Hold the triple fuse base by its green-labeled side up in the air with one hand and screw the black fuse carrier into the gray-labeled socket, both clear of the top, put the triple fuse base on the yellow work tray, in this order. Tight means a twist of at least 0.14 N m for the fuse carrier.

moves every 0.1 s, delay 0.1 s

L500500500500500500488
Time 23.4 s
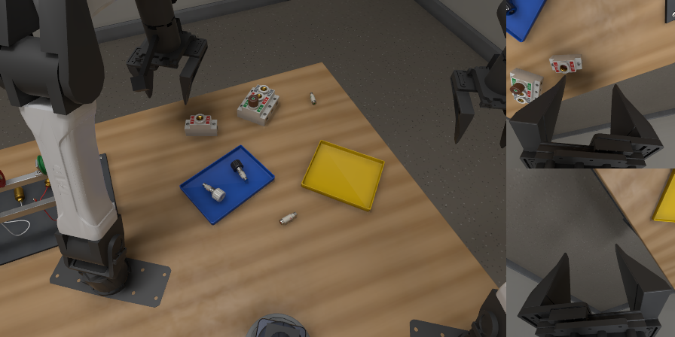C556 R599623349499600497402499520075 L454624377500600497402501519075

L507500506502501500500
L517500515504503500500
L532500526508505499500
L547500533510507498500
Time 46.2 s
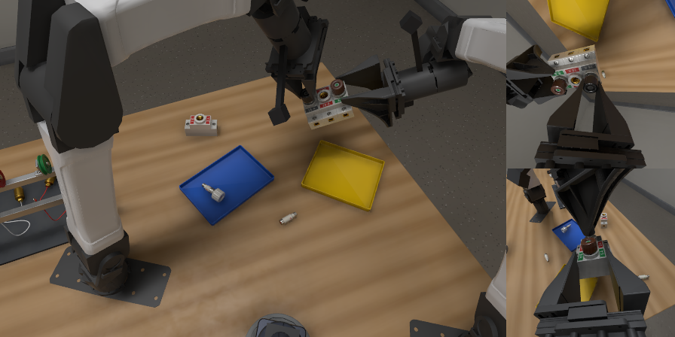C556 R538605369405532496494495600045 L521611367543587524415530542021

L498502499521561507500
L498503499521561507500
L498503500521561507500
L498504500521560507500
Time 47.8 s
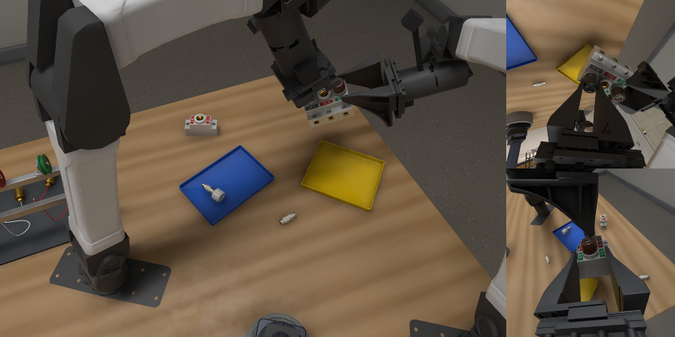C556 R538604369405531496495496600045 L520611367540592493585467541023

hold
L499502502497493500500
L500500505491479497500
L500499505485463495500
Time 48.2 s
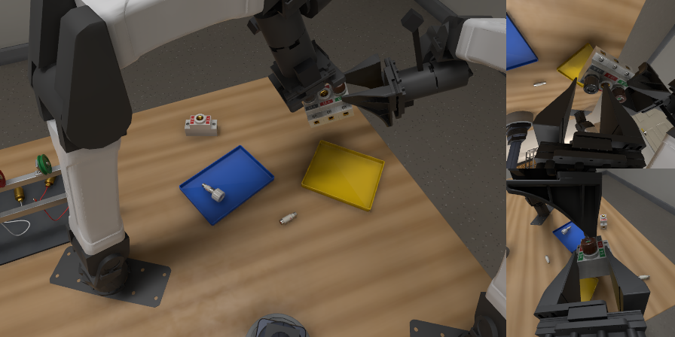C556 R538604369405531496495496600045 L519611367539592493584468544042

L498498504481450494500
L498498502480442494500
L499497501479440493500
L499497500479439493500
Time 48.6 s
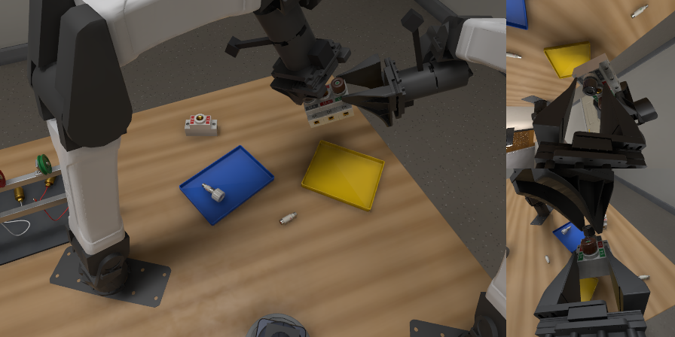C556 R538604369405531496495496600045 L519611368548588498544478587042

L499495500480438493500
L500494501481439494500
L500494502480438494500
L499495502480438494500
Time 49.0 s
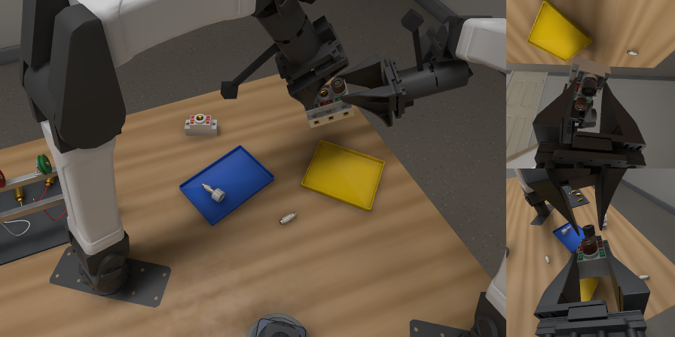C556 R538604369405531496495496600045 L519612368550586513467505594042

L499496502480439495500
L500497503480438495500
L500498503480439495500
L501498505480439495500
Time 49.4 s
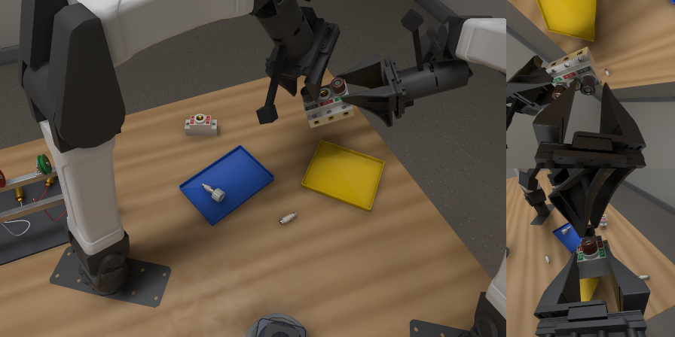C556 R538604369405531496495496600045 L520611368539588526412528538042

L501499506480441495500
L500501505483449496500
L499503504487462498500
L498503503492477500500
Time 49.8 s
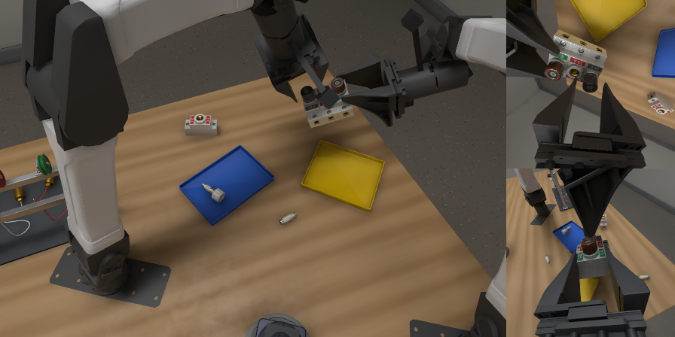C556 R538604369405531496495496600045 L520610368526593527414535463042

L499503504497489500500
hold
L499502503
hold
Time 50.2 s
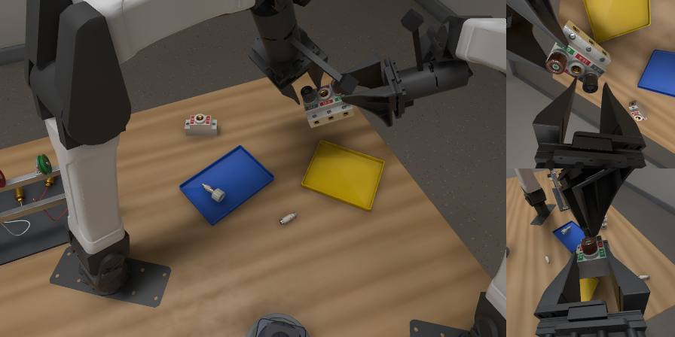C556 R538604369405531496495496600045 L520611369522594526424533444042

L498502503500498501460
L498502503500498501460
L499502502500499501464
hold
L498501502502506501500
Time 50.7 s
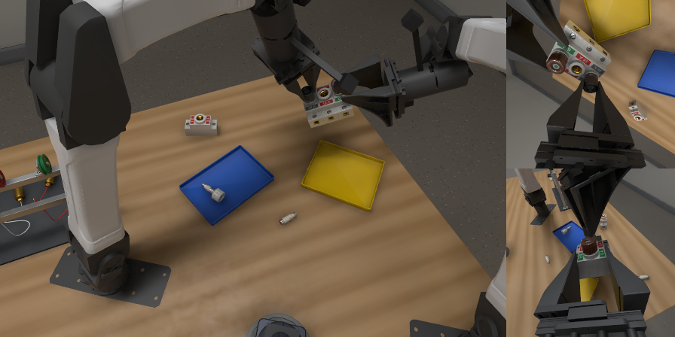C556 R538604369405531496495496600045 L520611369522594526424533444021

L499501500507519502500
L500500498513535503500
L500500498519549504500
L498500498522556504500
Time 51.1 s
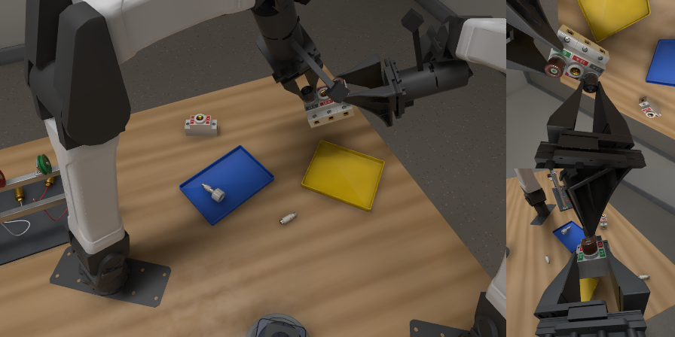C556 R538604369405531496495496600045 L521611368527592527413535465021

L498501498523560505500
L497500498523560505500
L497500498523560506500
L496500498523560506500
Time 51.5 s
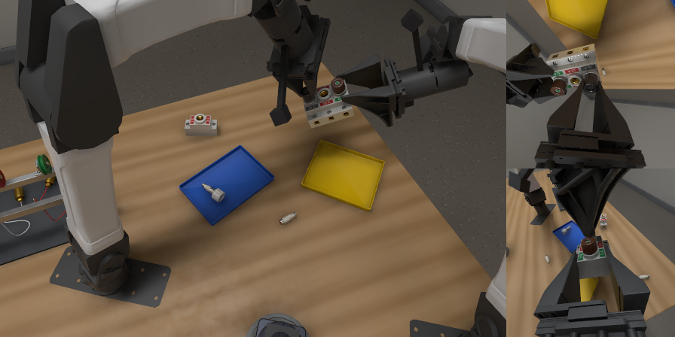C556 R538605369405531496495496600045 L521611368543586527414529543021

L494500498523561506500
L495501499523561506500
L497501500523561506500
L497501502523560506500
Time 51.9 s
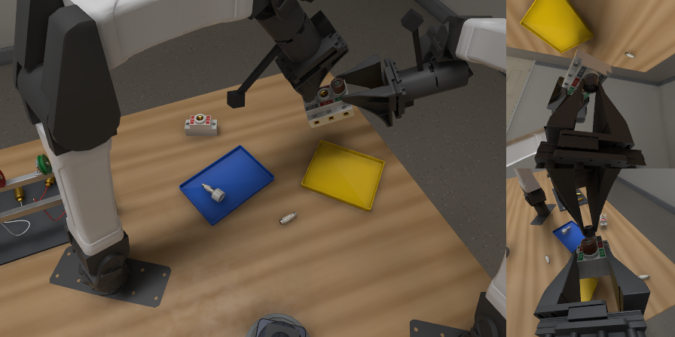C556 R538605369405531496495496600045 L521611367553584514470503595021

L498501502522560506500
L498502504522559506500
L498502504522560506500
L498502505520552505500
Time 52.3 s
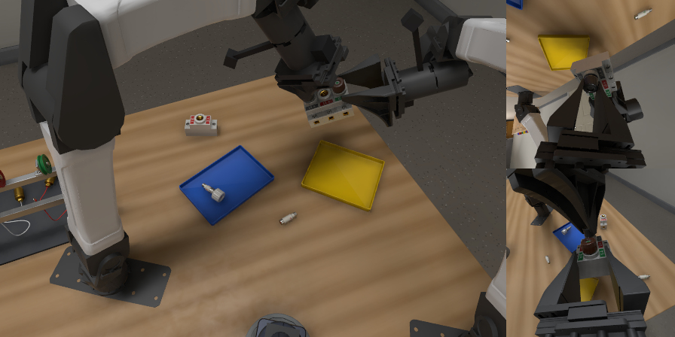C556 R538604369405531496495497600045 L520611368551586497546476585021

L498502505515538504500
L499502505509522503500
L499502505504510502500
L499502505502503501500
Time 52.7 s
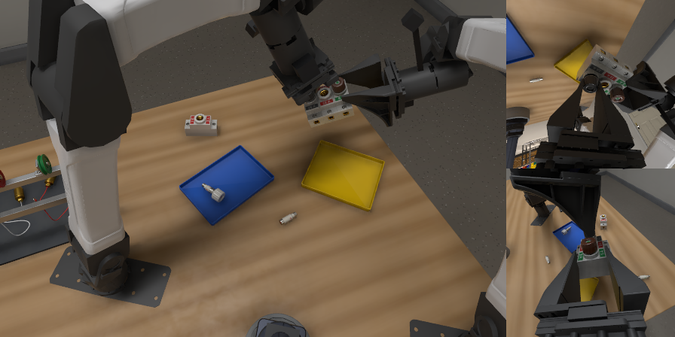C556 R538604369405531496495497600045 L520611368543590489583466543021

R499486502
hold
L499503505501500501521
hold
